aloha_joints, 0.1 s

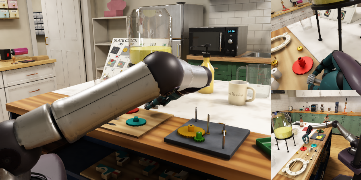R joints 0 68 58 57 6 74 -32, 479 390 46, -74 13 -66, 17 99 0, 9, tips 14 29 124, 15 61 126, 6 44 69, -10 40 61, -21 39 55. Torso joints 613. Base. Camera 187 -543 359, 24 94 -25, 97 -26 -3
[0.003, 1.193, 1.019, 0.996, 0.100, 1.286, -0.564, 0.10, 0.014, 0.029, 0.124, 0.015, 0.061, 0.126, 0.006, 0.044, 0.069, -0.010, 0.040, 0.061, -0.021, 0.039, 0.055, 0.613, 0.000, 0.000, 0.000]

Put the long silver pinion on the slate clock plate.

[0.013, 1.106, 1.017, 1.048, 0.065, 1.234, -0.582, 0.00, 0.016, 0.038, 0.122, 0.016, 0.053, 0.123, 0.006, 0.044, 0.066, -0.010, 0.040, 0.060, -0.021, 0.039, 0.054, 0.613, 0.000, 0.000, 0.000]
